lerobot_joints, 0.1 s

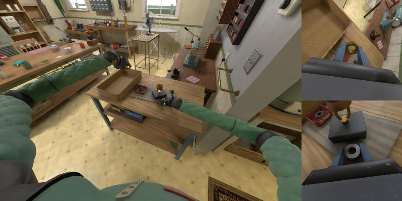R joints 49 39 -74 107 16 -44 -129, 811 -24 831, 70 44 -56, 53 -85 0, 47. L joints 64 57 -62 107 -129 58 67, 901 307 1089, 73 -20 -65, 10 -91 39, 35. Torso joints 727. Base. Camera 145 13 1488, 70 9 -71, 13 -99 0
{"right_j1.pos": 49.0, "right_j2.pos": 38.6, "right_j3.pos": -74.4, "right_j4.pos": 106.8, "right_j5.pos": 16.3, "right_j6.pos": -43.6, "right_j7.pos": -129.4, "right_grip.pos": 43, "left_j1.pos": 64.2, "left_j2.pos": 56.8, "left_j3.pos": -61.5, "left_j4.pos": 107.3, "left_j5.pos": -128.9, "left_j6.pos": 57.6, "left_j7.pos": 67.4, "left_grip.pos": 32, "t1.pos": 726.6, "forward.pos": 0.0, "left.pos": 0.0, "turn_left.pos": 0.0}

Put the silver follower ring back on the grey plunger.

{"right_j1.pos": 50.3, "right_j2.pos": 39.1, "right_j3.pos": -73.5, "right_j4.pos": 108.7, "right_j5.pos": 18.7, "right_j6.pos": -45.7, "right_j7.pos": -130.5, "right_grip.pos": 34, "left_j1.pos": 64.3, "left_j2.pos": 56.8, "left_j3.pos": -61.5, "left_j4.pos": 107.3, "left_j5.pos": -128.8, "left_j6.pos": 57.7, "left_j7.pos": 67.4, "left_grip.pos": 0, "t1.pos": 725.1, "forward.pos": 0.0, "left.pos": 0.0, "turn_left.pos": 0.0}
